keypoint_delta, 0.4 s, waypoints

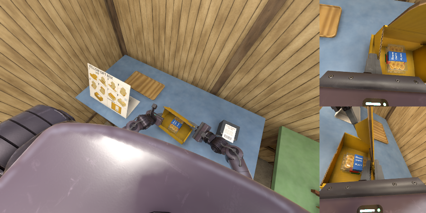R 194 707 263, -54 42 73, 51 -53 68, 8. L 9 737 338, 46 71 53, 80 -7 -59, 0. Base. Camera 877, 0 88 48, 100 0 0

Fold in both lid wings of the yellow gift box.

R488516485513489517503492504 L453440495502500498495500504 B500500500
